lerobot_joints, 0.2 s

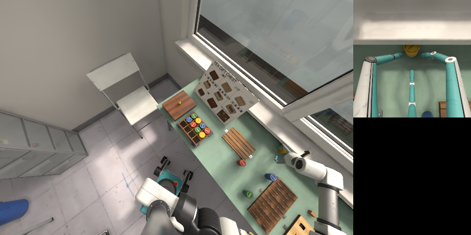R joints 131 81 -119 84 -99 62 -31, 667 -590 39, 43 -19 -88, -75 -62 -24, 60, tips 0 -37 200, 32 18 199, -31 18 200. Torso joints 161. Base. Camera 257 17 907, 31 18 -93, 49 -87 -1
{"j1.pos": 131.0, "j2.pos": 80.7, "j3.pos": -118.7, "j4.pos": 84.2, "j5.pos": -99.4, "j6.pos": 62.0, "j7.pos": -30.6, "grip.pos": 35, "thumb_x.pos": 0.0, "thumb_y.pos": -36.9, "thumb_z.pos": 199.8, "index_x.pos": 31.8, "index_y.pos": 18.4, "index_z.pos": 199.5, "middle_x.pos": -31.4, "middle_y.pos": 18.1, "middle_z.pos": 199.9, "t1.pos": 161.2, "forward.pos": 0.0, "left.pos": 0.0, "turn_left.pos": 0.0}

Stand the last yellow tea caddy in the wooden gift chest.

{"j1.pos": 129.5, "j2.pos": 78.9, "j3.pos": -118.9, "j4.pos": 81.3, "j5.pos": -98.1, "j6.pos": 60.2, "j7.pos": -31.6, "grip.pos": 35, "thumb_x.pos": 0.0, "thumb_y.pos": -37.1, "thumb_z.pos": 199.8, "index_x.pos": 31.9, "index_y.pos": 18.6, "index_z.pos": 199.5, "middle_x.pos": -31.5, "middle_y.pos": 18.3, "middle_z.pos": 199.8, "t1.pos": 161.2, "forward.pos": 0.1, "left.pos": -0.1, "turn_left.pos": 0.0}
